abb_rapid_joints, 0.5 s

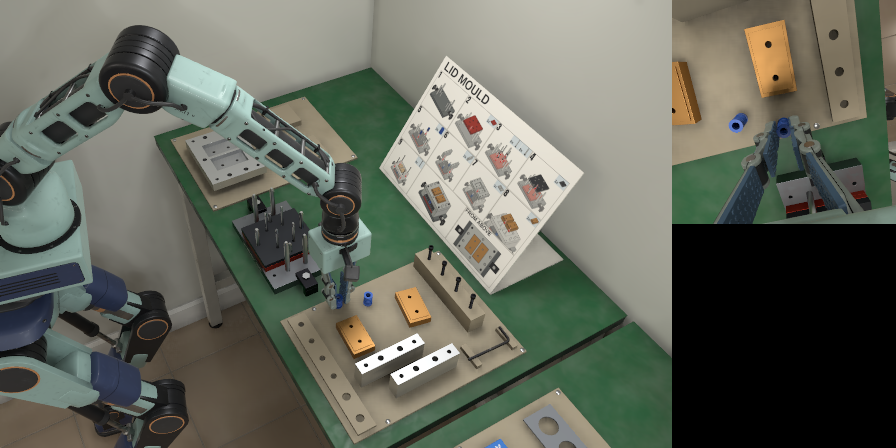R joints 32 45 9 89 -8 47 -121, 530 -241 36, 0 1 -100, -98 -18 0, 16. Torso joints 335. Base. Camera 267 -964 1059, 23 64 -73, 95 -32 1
MoveAbsJ [32.2,45.5,9.1,88.7,-8.2,46.7,-120.6], vmax, fine, tool0;
g_MoveTo 16.4;
Set_torso [334.9];
Set_base [0.0,0.0,0.0];

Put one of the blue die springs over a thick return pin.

MoveAbsJ [33.1,38.6,10.4,86.9,-7.3,55.4,-121.2], vmax, fine, tool0;
g_MoveTo 7.1;
